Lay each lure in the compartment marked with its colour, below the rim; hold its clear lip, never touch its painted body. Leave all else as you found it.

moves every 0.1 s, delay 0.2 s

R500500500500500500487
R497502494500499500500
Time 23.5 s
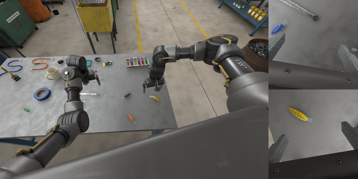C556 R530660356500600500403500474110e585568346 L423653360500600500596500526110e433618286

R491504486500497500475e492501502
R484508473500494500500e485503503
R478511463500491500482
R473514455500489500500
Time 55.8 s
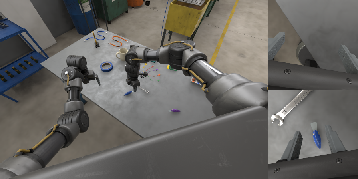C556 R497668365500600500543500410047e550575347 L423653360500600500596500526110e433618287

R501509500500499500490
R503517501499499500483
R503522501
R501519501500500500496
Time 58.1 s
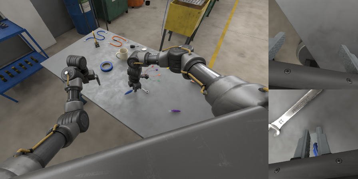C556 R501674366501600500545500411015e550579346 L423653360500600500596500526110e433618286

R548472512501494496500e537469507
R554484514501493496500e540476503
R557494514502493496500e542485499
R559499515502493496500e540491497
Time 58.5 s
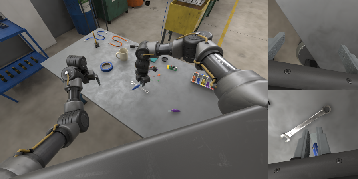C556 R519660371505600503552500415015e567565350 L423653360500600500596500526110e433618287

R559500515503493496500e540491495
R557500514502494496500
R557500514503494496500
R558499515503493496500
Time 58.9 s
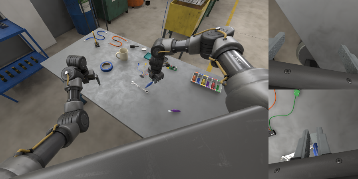C556 R542660377509599507560500420015e582562348 L423653360500600500596500526110e433618287

R558499515503493497500
R557499514503493497500
R558500514503493497500
R557500514504493496500
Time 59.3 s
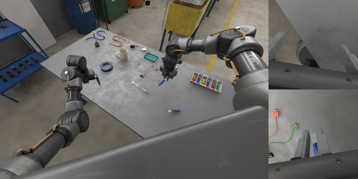C556 R562660382513599511566500425015e594560345 L423653360500600500596500526110e433618287

R557500515504493497500
R558500515504493497500
R557500514503493497500
R558500514503493497500
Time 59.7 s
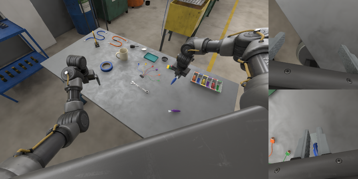C556 R588660389516597518574500433015e610559337 L423653360500600500596500526110e433618287

R556499514504494497500
R557499514504494497500
R557500514504493497500
R557500514504493497500
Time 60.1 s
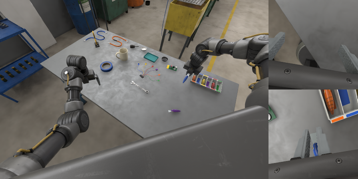C556 R608660394518596523579500439015e616558333 L423653360500600500596500526110e433618287

R555500514504493497500e509502491
R550501512504494498500e505503496
R538501510503495499500
R522500506502497499500
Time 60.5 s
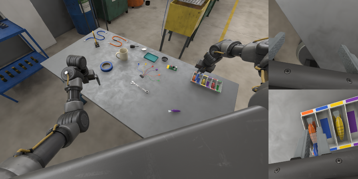C556 R633661400518594530585500448015e622560328 L423653360500600500596500526110e433618287

R507500502
R500500500
hold
hold
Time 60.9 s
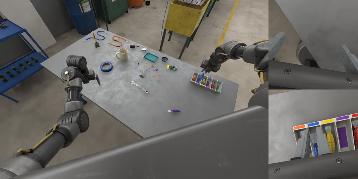C556 R639661402518593532587500450015e622561328 L423653360500600500596500526110e433618287

R499509500
R499518500
R499523500
R500519500
R499513500
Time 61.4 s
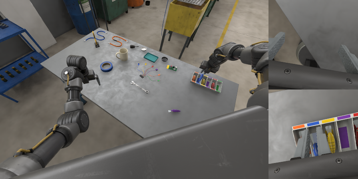C556 R639664402518593532587500450015e620564329 L423653360500600500596500526110e433618287

R500508499500500500510
R500504499500500500509
hold
hold
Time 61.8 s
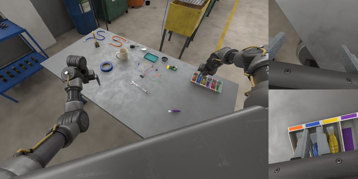C556 R639671402518593532587500450015e618568330 L423653360500600500596500526110e433618286

hold
hold
R494494494500503500505
R488488487499506501510
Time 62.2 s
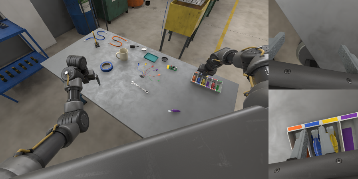C556 R639671402518593532587500450024e618569330 L423653360500600500596500526110e433618286

R479482476497510502500
R472481468496513503504
R466486461495515503500
R463494457495517504505
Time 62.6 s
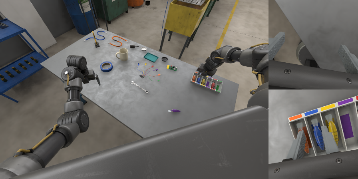C556 R631665393520594527580500440038e624562326 L423653360500600500596500526110e433618287

R461499455495518505500
R461501455495518505505e504496497
R461501455495518505500
R461501455495518505500
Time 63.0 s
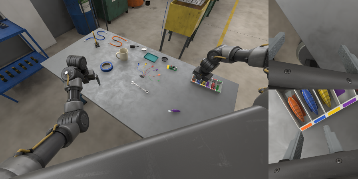C556 R617663376519597517564501423048e628559323 L423653360500600500596500526110e433618287

R460500454496519506500
R461501454496518506500
R461501454497518506500
R461501455497518506500
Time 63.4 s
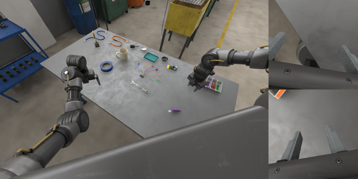C556 R601663359515599508543501410048e629559322 L423652360500600500596500526110e433618287

R461500455497518506500e498503502
R461501455497518507500e496504503
R461504455498518507500
R462507457499517506500
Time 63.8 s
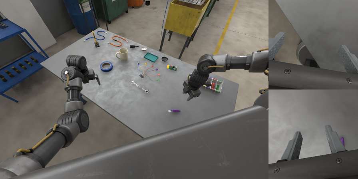C556 R586663341508600502519501402048e628561322 L423653360500600500596500526110e433618287

R467510462499515506500
R474511470499512505500
R486508483499507503500
R494504494
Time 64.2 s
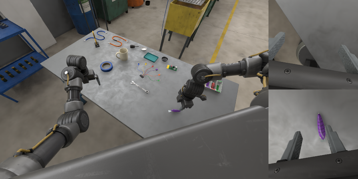C556 R573667326501600500498500400048e625567324 L423653360500600500596500526110e433618287

hold
R500500500
hold
R492501500500499500495
R477504500
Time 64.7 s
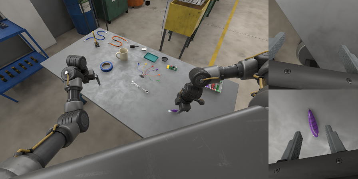C556 R571668324500600500496500400048e625568324 L423653360500600500596500526110e433618287

R468508500500498500490
R470511500500498500500
R479514500500498500493
R490517500e486510506
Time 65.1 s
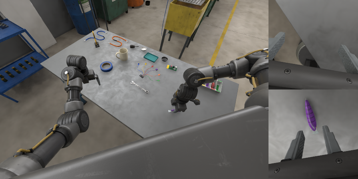C556 R563670324500600500498500400038e616572330 L423653360500600500596500526110e433618287

R499517500500500500496
R501514500
R501511499
R500507499
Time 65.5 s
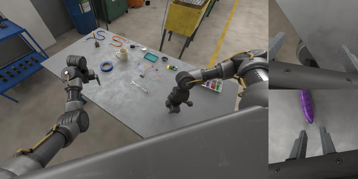C556 R559676325500600500499500400027e612576332 L423653360500600500596500526110e433618287

R499503500
hold
R500500500
R501500500500499500481
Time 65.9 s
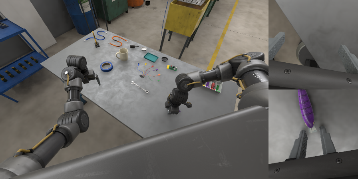C556 R559679325500600500499500400027e612577331 L423653360500600500596500526110e433618287

hold
hold
hold
hold
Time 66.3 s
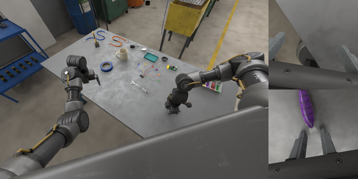C556 R559679325500600500500500400016e612577331 L423653360500600500596500526110e433618287

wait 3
R502491501500502500500
R506481504500505501500
R513469510501509502500
R520464514500512502500
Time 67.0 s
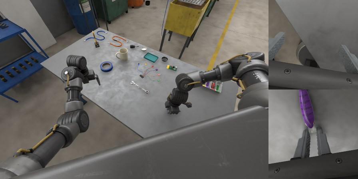C556 R560677325500600500498500400015e614575330 L423653360500600500596500526110e433618286

R529465520501518503500
R536471525501523504500
R542483529501526504500
R545492532502527505500
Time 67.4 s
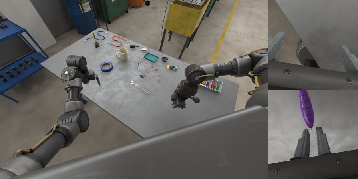C556 R569664331496600501478500402015e627564323 L423653360500600500596500526110e433618287

R546498532503528505500
R546499532503529504500
R546499532503529504500e515491480
R546500533504529503500e512493483
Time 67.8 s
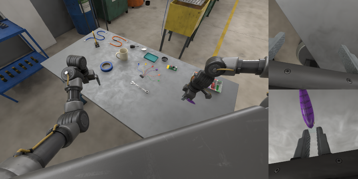C556 R584660342491599505448500415015e636560313 L423653360500600500596500526110e433618287

R547500534505530503500e509494487
R547500533505530503500
R548499534506530502500
R548499533505529501500
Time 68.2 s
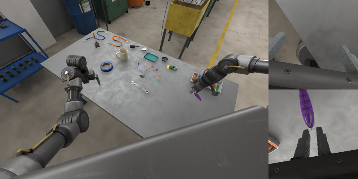C556 R605660357490598515415500447015e642557305 L423653360500600500596500526110e433618287

R547500533505529501500
R547500534506530501500
R547500533506530500500
R548499534506530499500
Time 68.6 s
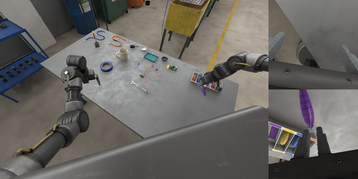C556 R624660371496597525401499485015e642558305 L423653360500600500596500526110e433618287

R547500534506530498500
R546501533506530498500
R540501530505527498500
R533502524503521498500e479511524
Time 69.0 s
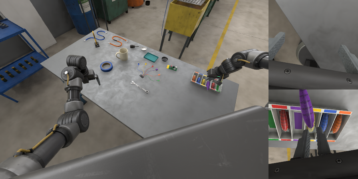C556 R643660384508595532404499527015e637562311 L423652360500600500596500526110e433618287

R518501514502512498500e486505516
hold
hold
hold
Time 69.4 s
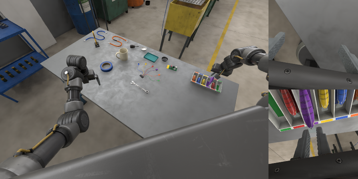C556 R655661392518593532413499550015e632565317 L423653360500600500596500526110e433618286

R500500499
R500506500
R501515500
R500520500
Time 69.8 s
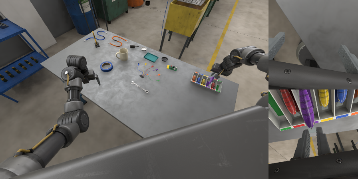C556 R655661392518593532413500550015e632565317 L423653360500600500596500526110e433618287

R500520500
R500516500
R500511500
R499506500500500500510
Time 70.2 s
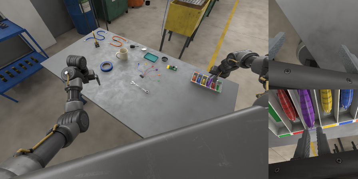C556 R655669392518593532413500550015e628571319 L423653360500600500596500526110e433618286

R500502500500501500509
hold
hold
hold
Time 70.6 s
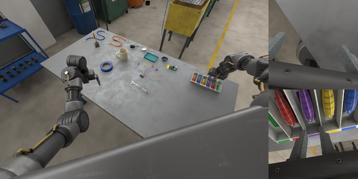C556 R655671392518593532414500550025e627572320 L423653360500600500596500526110e433618287

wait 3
R491494500499499500505
R481488500499498500510
R468482500498497501500
R458481500496497502504
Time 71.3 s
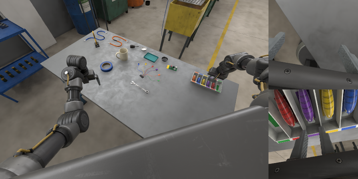C556 R654670392518593532414500550024e627571320 L423653360500600500596500526110e433618287

R448487501495496503500
R443494502495495503505e491493511
R441499501495495503500e487496515
R442500501494495502505
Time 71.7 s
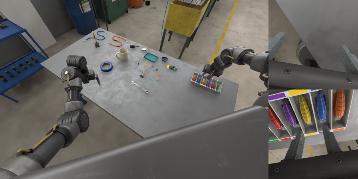C556 R636663393514595528411500546043e628566321 L423653360500600500596500526110e433618287

R442501500494496502500
R441500501495495502500
R441500501495495503500
R442500502495495503500
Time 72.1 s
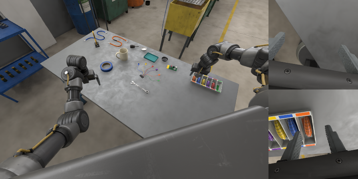C556 R615663393510597523409500540048e623565326 L423653360500600500596500526110e433618287

R441500501494496502500e468501522
R441500501494495502500e465501523
R441499501494495502500e463503521
R442500500495495502500e462505520
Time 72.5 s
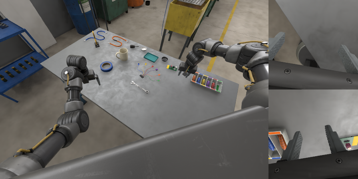C556 R589664393506599515406500534048e609567336 L423653360500600500596500526110e433618287

R443500501495496501500e458503519
R443500501495496501500e455503518
R442499501494495502500e452503516
R442500501495495502500e449504515
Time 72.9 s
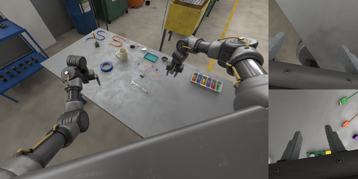C556 R566664394503600508404500527048e593569344 L423653360500600500596500526110e433618287

R450500501495496501500
R460500500496497501500
R478499500498498500500
R492500500
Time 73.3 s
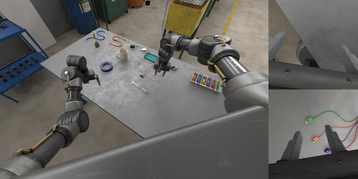C556 R545664394500600501402500521048e574570348 L423653360500600500596500526110e433618286

hold
R501500500
hold
B501500503
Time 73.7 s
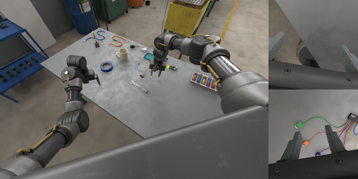C556 R541664394500600500402500520048e571570349 L423653360500600500596500526110e433618287

B504500512
B508500525
R498500501 L498501500 B512500538
B516501550
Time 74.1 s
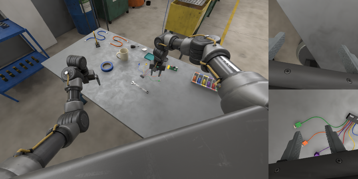C556 R541664395500600500402500520048e571570349 L423653360500600500596500526110e432618287

B519501561
R497500500 L497500500 B521501570
L498500499 B523502575
B525502580
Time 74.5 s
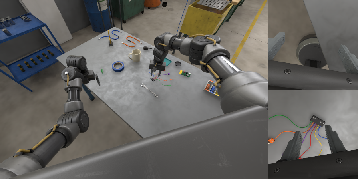C556 R540664394500600500402500520048e567570351 L423653360500600500596500526110e431618285

B526502580
R499500500 B526502580
B524502577
B523502572
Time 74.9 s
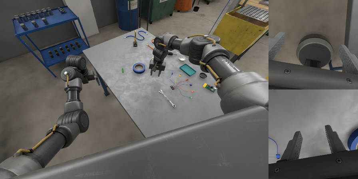C556 R540664394500600500402500520048e567570352 L423653360500600500596500526110e431618285

B520501563
B517501554
R502499499 B514501544
L502499500 B510501531
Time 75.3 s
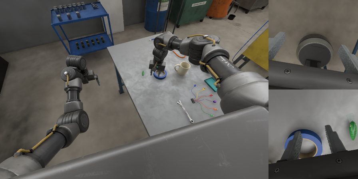C556 R540664394501600500402501520048e569570350 L423653360500600500596500526110e432618285

R502500499 B506500517
R503500499 L503499500
hold
hold
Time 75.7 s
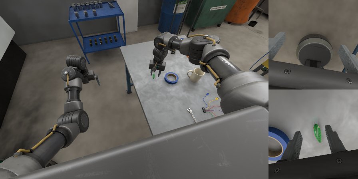C556 R540664394501600500402501520048e571570348 L423653360500600500596500526110e433618286

hold
hold
R496506496500500500495
R495512492500500500490
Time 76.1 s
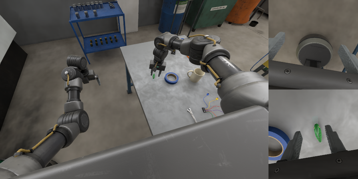C556 R540664394500600500402500520048e571570349 L423653360500600500597500526110e433618287

R496520490
R496523493500501501488
R497524496
R498521499500500500496
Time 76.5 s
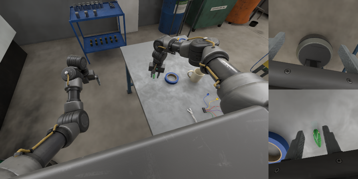C556 R539669392500600500402500520031e570575347 L423653360500600500596500526110e433618287

R500517500 L500500500
R500513500
R500508500
R500505499
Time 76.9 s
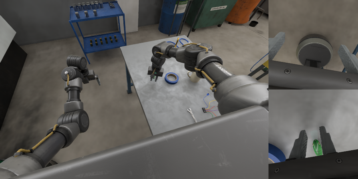C556 R539677391500600500402500521026e567579346 L423653360500600500596500526110e433618286

hold
hold
R500500500500500500481
hold
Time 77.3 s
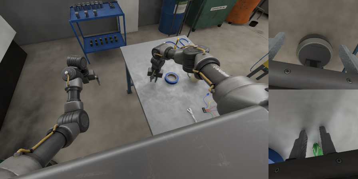C556 R538679391500600500402500521026e566580346 L423653360500600500596500526110e433618286

hold
hold
R501500500
hold
hold
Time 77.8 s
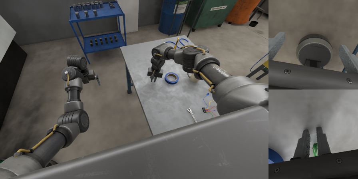C556 R538679391500600500402500521015e566580346 L424653360500600500596500526110e433618286

hold
R501491497500498500500
R502482494500496500500
R504472489500492500500
R505469482500488500500
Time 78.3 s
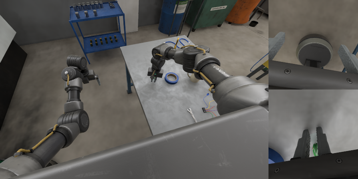C556 R539677390500600500402500519015e570578346 L424653360500600500596500526110e433618286

R507472478500484500500e533480500
R508479475499482500500e529484498
R508484475499482500500e526485497
R507487477500484500500e523490496
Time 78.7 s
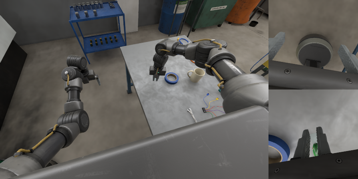C556 R541666384500600501400500502015e583571346 L423653360500600500596500526110e433618287

R504492486500490500500
hold
R500499499499499500500
hold
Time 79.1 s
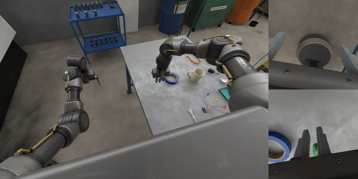C556 R543662376500600501401500483015e589568345 L423653360500600500596500526110e433618287

hold
B500500497
B499500488
B497500473
